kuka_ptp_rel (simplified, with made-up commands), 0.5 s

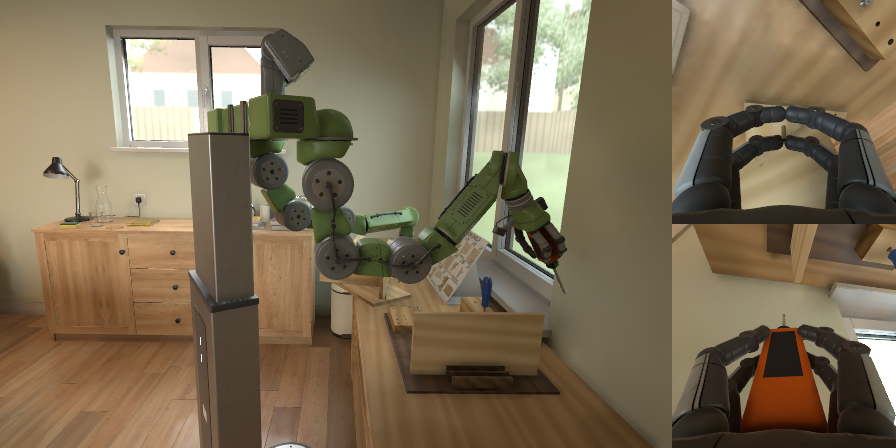R joints 25 8 65 69 56 -138 -40, 589 -420 1102, 53 -19 -83, 34 94 1, 29, tips 19 -22 145, 18 23 144, -18 26 146, -18 -25 146. L joints -2 31 38 23 36 -114 46, 643 182 830, -1 3 -100, -99 -11 1, 0, tips 18 8 130, 18 -6 130, -18 -8 131, -18 9 131. Torso joints 690. Base. Camera -334 -966 1362, 49 85 -20, 87 -50 1

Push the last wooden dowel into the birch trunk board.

R: PTP_REL {A1 0.02, A2 -0.06, A3 0.05, A4 0.04, A5 0.04, A6 -0.03, A7 0.02}
R: GRIP(14.2)
L: PTP_REL {A1 0.04, A2 3.24, A3 -8.39, A4 -1.11, A5 -4.31, A6 8.78, A7 -4.13}
L: GRIP(0.3)
